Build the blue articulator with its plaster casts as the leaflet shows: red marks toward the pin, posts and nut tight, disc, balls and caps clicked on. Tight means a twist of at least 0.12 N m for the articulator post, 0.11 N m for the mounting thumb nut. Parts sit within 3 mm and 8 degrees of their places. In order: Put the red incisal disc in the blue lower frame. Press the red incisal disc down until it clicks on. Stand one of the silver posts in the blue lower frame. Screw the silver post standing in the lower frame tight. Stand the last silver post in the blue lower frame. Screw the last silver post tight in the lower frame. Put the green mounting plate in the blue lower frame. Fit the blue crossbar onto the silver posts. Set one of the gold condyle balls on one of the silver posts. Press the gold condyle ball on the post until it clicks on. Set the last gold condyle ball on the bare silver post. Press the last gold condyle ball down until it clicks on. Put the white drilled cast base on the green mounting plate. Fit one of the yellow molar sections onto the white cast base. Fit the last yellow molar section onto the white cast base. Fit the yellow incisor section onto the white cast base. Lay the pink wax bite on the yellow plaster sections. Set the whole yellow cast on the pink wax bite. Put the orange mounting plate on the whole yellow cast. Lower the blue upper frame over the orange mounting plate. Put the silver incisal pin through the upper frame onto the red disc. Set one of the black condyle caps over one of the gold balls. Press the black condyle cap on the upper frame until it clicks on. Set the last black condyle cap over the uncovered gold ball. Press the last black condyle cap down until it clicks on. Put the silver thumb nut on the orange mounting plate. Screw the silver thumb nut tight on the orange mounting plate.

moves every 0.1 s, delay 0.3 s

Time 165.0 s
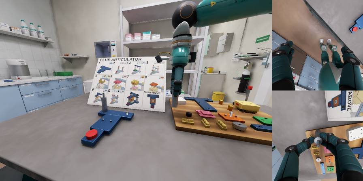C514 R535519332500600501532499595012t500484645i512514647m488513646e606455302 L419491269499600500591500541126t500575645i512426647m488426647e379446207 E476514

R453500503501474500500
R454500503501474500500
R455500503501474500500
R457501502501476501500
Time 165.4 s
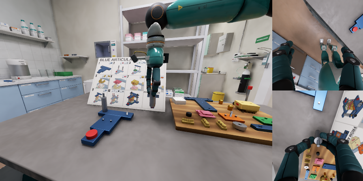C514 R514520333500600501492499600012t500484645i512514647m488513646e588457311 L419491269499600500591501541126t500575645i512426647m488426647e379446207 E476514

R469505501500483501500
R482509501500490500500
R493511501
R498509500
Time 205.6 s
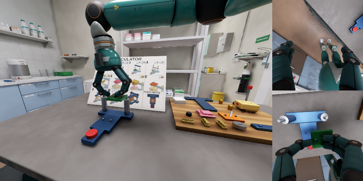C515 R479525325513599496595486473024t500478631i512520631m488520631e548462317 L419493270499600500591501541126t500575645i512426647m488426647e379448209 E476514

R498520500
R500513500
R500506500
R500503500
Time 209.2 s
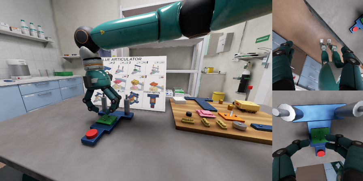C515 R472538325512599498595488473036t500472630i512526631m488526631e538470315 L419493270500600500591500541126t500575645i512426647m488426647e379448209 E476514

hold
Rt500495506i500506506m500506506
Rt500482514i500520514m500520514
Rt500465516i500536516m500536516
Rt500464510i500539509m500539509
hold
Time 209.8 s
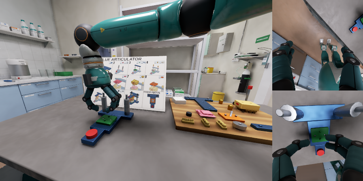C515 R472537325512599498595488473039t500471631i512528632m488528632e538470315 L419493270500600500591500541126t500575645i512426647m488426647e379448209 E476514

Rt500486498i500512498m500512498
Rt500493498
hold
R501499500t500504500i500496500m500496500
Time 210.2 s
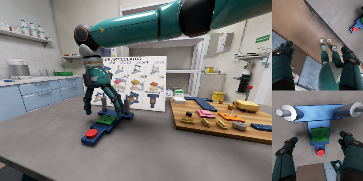C515 R472538325512599498595488473121t500432647i512571648m488571648e538470315 L419493270500600500591500541126t500575645i512426647m488426647e379448209 E476514

R506494499t500512500i500487500m500487500
R512489499500499500500t500512500i500488500m500488500
R520490498500494501500t500509500i500489500m500489500
R529494497499488502500t500507500i500489500m500488500
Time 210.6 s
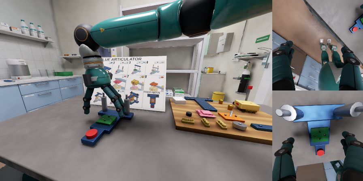C515 R472537325512599498595488473126t500427646i512572647m488572646e539470315 L419493270500600500591500541126t500575645i512426647m488426647e379448209 E476514

R540498496499485502500i500488500m500488500e544493505
R548499495499484502500t500505499i500489500m500488500e551492503
R552500494499483502500t500507499i500489500m500488500
R552501493499483502500t500508500i500488500m500488500
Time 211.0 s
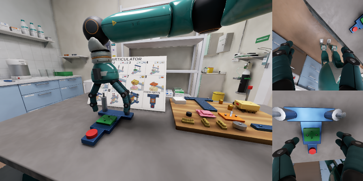C515 R481534324510599499598490482099t500440646i512557647m488556647e549467317 L419493270500600500591500541126t500575645i512426647m488426647e379448209 E476514

R551499494499483503500t500509500i500488500m500488500
R552499495499483503500t500509500i500488500m500488500
R552499495499483502500t500509500i500488500m500488500
R552500494499484502500t500509500i500495500m500495500
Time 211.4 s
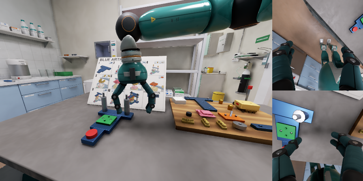C515 R502533321507600500599493508076t500448645i512542647m488541647e573464317 L419493270500600500591500541126t500575645i512426647m488426647e379448209 E476514

R551500494499484502500t500511500i500494500m500495500
R551500494499483502500t500512500
R551500495499483502500t500501500i500498500
R551500495499483501500t500504499i500495499m500495499
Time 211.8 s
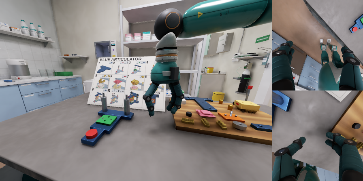C515 R526533319502600501594498533053t500459646i512530647m488529647e598462309 L419493270500600500591500541126t500575645i512426647m488426647e379448209 E476514

R551499495500483500500t500502500i500499500m500499500
R551499495500483500500t500508499i500496499m500496499
R551500494500483499500t500503500i500502500m500502500
R551500495500483499500t500502500i500502500
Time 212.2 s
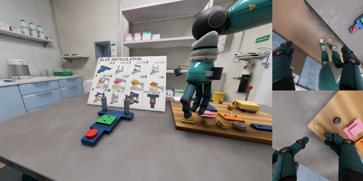C515 R549533317500600500583500556041t500467646i512526647m488525647e618456293 L419493270500600500591500541126t500575645i512426647m488426647e379448209 E476514

R551499495500483500500
R551499495500483500500e514486458
R551500495501483500500
R551500495501483500500
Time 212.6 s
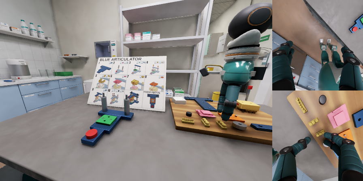C515 R572533314500600500565500576035t500472645i512525646m488525646e629449274 L419493270500600500591500541126t500575645i512426647m488426647e379448209 E476514

R551500495500482499500
R547501496500483499500
R535505497500488500500
R520508498500493500500
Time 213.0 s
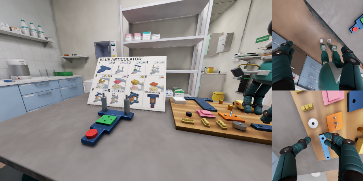C515 R595533312500600500544500590036t500473645i512526646m488526646e634443256 L419493270500600500591500541126t500575645i512426647m488426647e379448209 E476514

R509510500
R503509500
R500506500
R500503500
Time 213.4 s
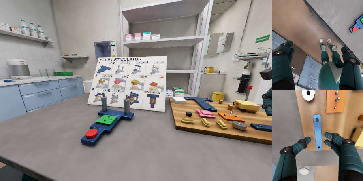C515 R610535310500600500526500597036t500473645i512526646m488526646e635440249 L419493270500600500591500541126t500575645i512426647m488426647e379448209 E476514

hold
hold
hold
R499500500
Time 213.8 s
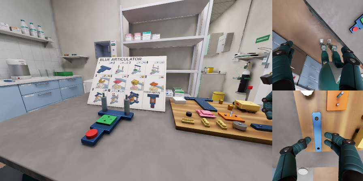C515 R611538310500600500525500597036t500473645i512526646m488526646e635441250 L419493270500600500591500541126t500575645i512426647m488426647e379448209 E476514

hold
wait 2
R500507500t500501500i500499500m500499500
R500513501t500505499i500496499m500496499
R500513501t500501500i500499500m500499500
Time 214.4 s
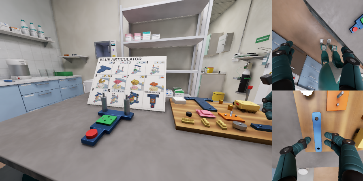C515 R611538310501600500526500597036t500473645i512526646m488526646e635441250 L419493270500600500591500541126t500575645i512426647m488426647e379448209 E476514

R500510500t500506498i500496499m500496499
R500506500t500501500i500499500m500499500
Rt500505499i500496499m500496499
R500501500t500497501i500501501m500502501
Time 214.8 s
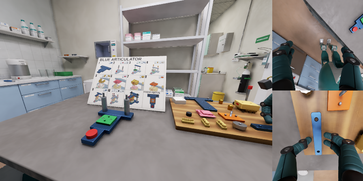C515 R611542310500600500525500597031t500475645i512524646m488524646e634441253 L419493270500600500591500541126t500575645i512426647m488426647e379448209 E476514

Rm500502501
hold
Rt500498501i500503501m500503501
Rt500503501i500498501m500498501
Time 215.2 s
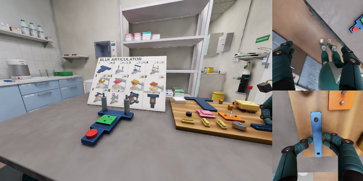C515 R611543310501600500526500597027t500477644i512522646m488522646e634442254 L419493270500600500591500541126t500575645i512426647m488426647e379448209 E476514

Rt500511501i500491501m500491501
Rt500503500i500498500m500498500
Rt500507497i500493498m500494498
Rt500506497m500495498
Rt500507498
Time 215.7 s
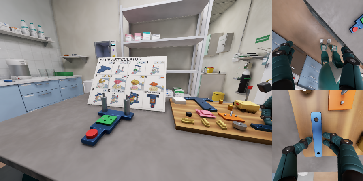C515 R611543311501600500526500597025t500478646i512520647m488520647e634442254 L419493270500600500591500541126t500575645i512426647m488426647e379448209 E476514

Ri500495499m500495499
hold
hold
R500498500e502502497
R499493500
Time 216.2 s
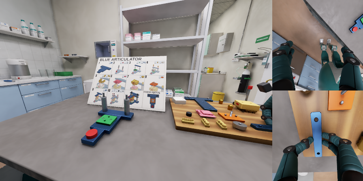C515 R611543311501600500525500597020t500481645i512518646m488518646e634442254 L419493270500600500591500541126t500575645i512426647m488426647e379448209 E476514

R495485501
R489480502
R472480506
R457484510
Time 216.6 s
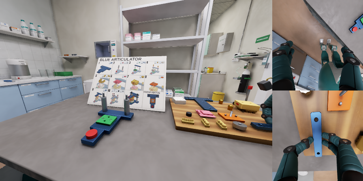C515 R611541311501600500526500597020t500481645i512518647m488518646e635442253 L419493270500600500591500541126t500575645i512426647m488426647e379448209 E476514

R450488511
R449489511
R449490511
R449490511
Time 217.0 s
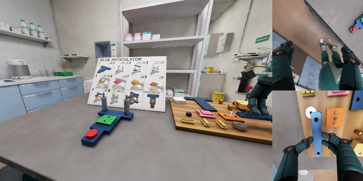C514 R596531313501600500526499597020t500481645i512518647m488518646e634441255 L419491269500600500591500541126t500575645i512426647m488426647e379446207 E476514

R449490511
R449490512
R449490512
R449490511499500500500e471509542
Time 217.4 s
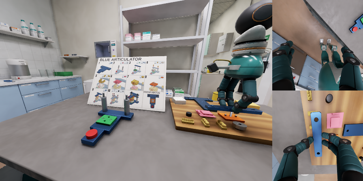C514 R573527317501600501526499597020t500481645i512518647m488518646e630446271 L419491269499600500591500541126t500575645i512426647m488426647e379446207 E476514

R449491511e465506540
R449490512
R449490511
R448490511501500501500
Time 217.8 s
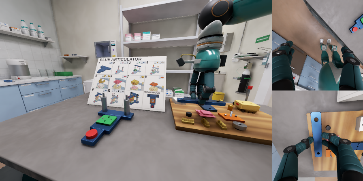C514 R550522322501600500526500597020t500481645i512518647m488518646e619452289 L419491269499600500591501541126t500575645i512426647m488426647e379446207 E476514

R449490511
R449490511
R448490512e451499519
R449490512
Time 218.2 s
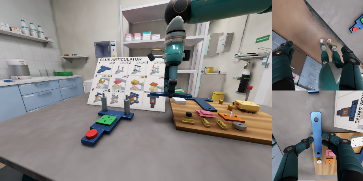C514 R527518327500600500526500597020t500481645i512518647m488518646e601454305 L419491269499600500591501541126t500575645i512426647m488426647e379446207 E476514

R449490511501501500500
R449491511
R448491512
R451495511
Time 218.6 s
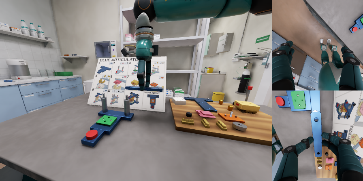C514 R504514332500600500526500596020t500481645i512518647m488518646e580455313 L419491269499600500591500541126t500575645i512426647m488426647e379446207 E476514

R464506508
R479516505
R492517503
R498511501
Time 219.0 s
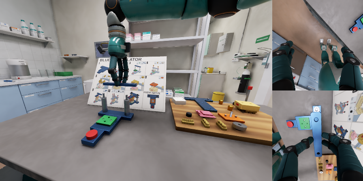C514 R482511337500600500527500596020t500481645i512518647m488518646e556456315 L419491269499600500591500541126t500575645i512426647m488426647e379446207 E476514

R500506500
hold
R500501500
hold
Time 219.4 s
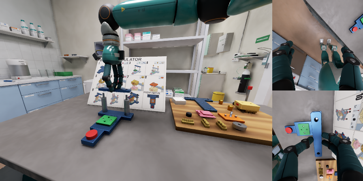C514 R479517338500600500527500596020t500481645i512518647m488518646e550459315 L419491269500600500591500541126t500575645i512426647m488426647e379446207 E476514

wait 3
R500501500
R500503500
R500505501501500500500
R500505501
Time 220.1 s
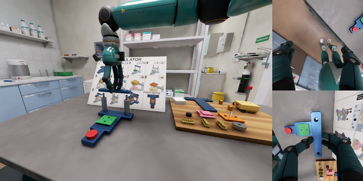C514 R479518338500600501527499596020t500481645i512518647m488518646e550460315 L419491269500600500591500541126t500575645i512426647m488426647e379446207 E476514

R500505500
R500505500
R500504500
R500504500
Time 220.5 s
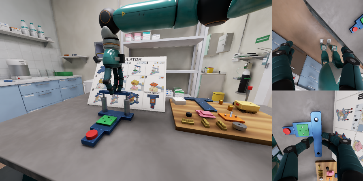C514 R479520338500600501527499596020t500481645i512518647m488518646e550461315 L419491269500600500591500541126t500575645i512426647m488426647e379446207 E476514

R500505500
R500505500
R500504500
R500504500
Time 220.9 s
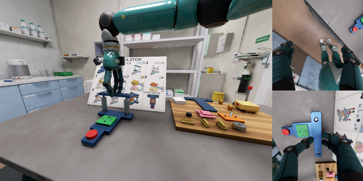C514 R479522338500600501527499596020t500481645i512518647m488518646e550462316 L419491269500600500591500541126t500575645i512426647m488426647e379446207 E476514

R500505500
R500504499
R500502499
R500501500
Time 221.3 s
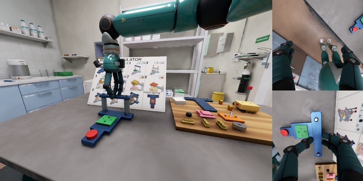C514 R479524338500600501527499596020t500481645i512518647m488518646e550463316 L419491269500600500591500541126t500575645i512426647m488426647e379446207 E476514

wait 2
R500501500500501500500t500503499i500496499m500497499
Rt500501500i500499500m500499500
Rt500499500i500501500m500501500
R500500500t500498500i500503500m500503500
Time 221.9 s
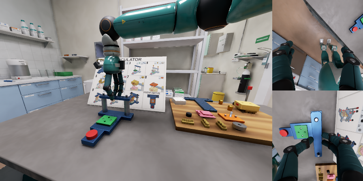C514 R479525338500600502527498596020t500481645i512518647m488518646e550463316 L419491269500600500591500541126t500575645i512426647m488426647e379446207 E476514

R500498500t500496500i500504500m500504500
R500495500
R501490500i500503500
R505486500m500502500
R519481501m500501500
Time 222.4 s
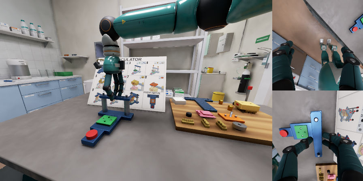C514 R479525338500600501528499596025t500478645i512520647m488521647e550463316 L419491269500600500591500541126t500575645i512426647m488426647e379446207 E476514

R534480502
R545488502
R550500502499501500500e547494497
R551506503
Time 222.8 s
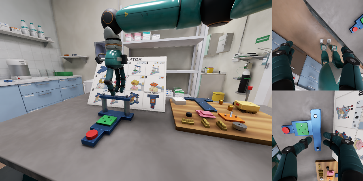C514 R483519338500600502528498596030t500476646i512523647m488523647e554460316 L419491269500600500591500541126t500575645i512426647m488426647e379446207 E476514

R551506503499501500500
R551505502499501500500
R551505502
R551506502499501499500
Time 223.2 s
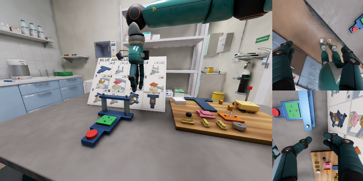C514 R504517340500600502529499596030t500476646i512523647m488523647e575457315 L419491269500600500591500541126t500575645i512426647m488426647e379446207 E476514

R551506502
R551505503499501500500
R551505503
R551506502500501500500
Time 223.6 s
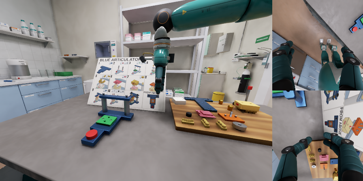C514 R527520341500600501530499595030t500476646i512523647m488523647e594457309 L419491269500600500591500541126t500575645i512426647m488426647e379446207 E476514

R550506503
R550505503500501499500
R551505503500502499500
R551506502
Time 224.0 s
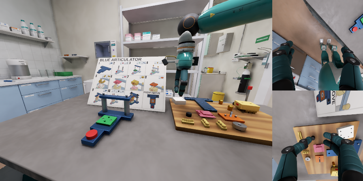C514 R549522342500600500531500595030t500476646i512523647m488523647e610456299 L419491269500600500591500541126t500575645i512426647m488426647e379446207 E476514

R551506502500501500500
R551505503
R551505503501501500500
R551506503
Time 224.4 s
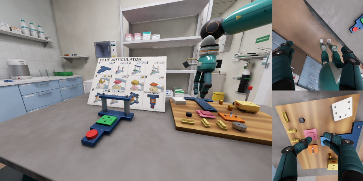C514 R572525343500600500533500594030t500476646i512523647m488523647e621453288 L419491269500600500591500541126t500575645i512426647m488426647e379446207 E476514

R549506502500501499500
R539509502500501499500
R526512502
R513512501
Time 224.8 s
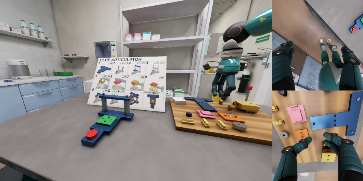C514 R595527344500600501534499594030t500476646i512523647m488523647e627450279 L419491269500600500591500541126t500575645i512426647m488426647e379446207 E476514

R504509500
R500506500
hold
hold
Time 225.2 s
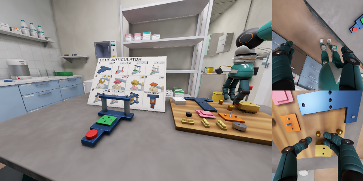C514 R608532345501600500535500594030t500476646i512523647m488523647e628450276 L419491269500600500591500541126t500575645i512426647m488426647e379446207 E476514

hold
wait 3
R500508500t500501500i500499500m500499500
R500515500t500505499i500496499m500497499
R500515499t500503500i500496500m500497500
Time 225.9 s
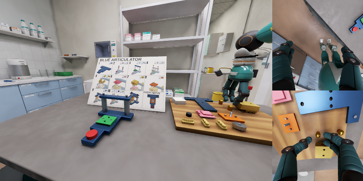C514 R608533345501600500535499594030t500476646i512523647m488523647e628450277 L419491269500600500591500541126t500575645i512426647m488426647e379446207 E476514

R500511500t500502500i500498500m500498500
R500506500t500505498i500496499m500496499
R500503500t500501500i500499500m500499500
Rt500503499i500497499m500498499
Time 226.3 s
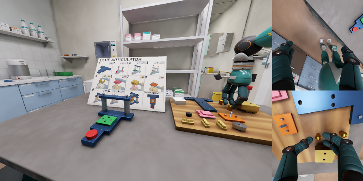C514 R608538345501600500535499594025t500479645i512521646m488521646e628452278 L419491269500600500591500541126t500575645i512426647m488426647e379446207 E476514

Rt500499500i500500501m500501500
Rt500503500i500498500m500498500
Rt500504499i500497499m500496499
Rt500500501i500497500m500499501
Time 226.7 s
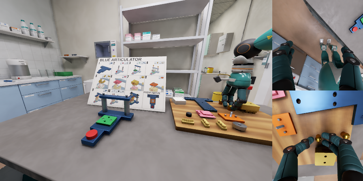C514 R608540345501600500535499594019t500482644i512518646m488519646e628452279 L419491269500600500591500541126t500575645i512426647m488426647e379446207 E476514

Rt500502501i500496501m500497501
R500500500500501500500i500497501
Rt500504500i500495500m500496500
Rt500504500i500494500m500495500
Rt500499500i500499500m500495500
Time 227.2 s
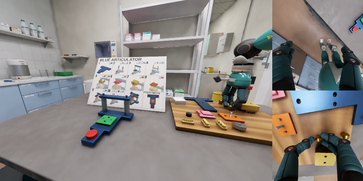C514 R608540345501600500535499594015t500483645i512515646m488517646e628452279 L419491269500600500591500541126t500575645i512426647m488426647e379446207 E476514

Rt500501500i500498499m500499500
Rt500504498i500496498m500498499
Rt500506498
hold
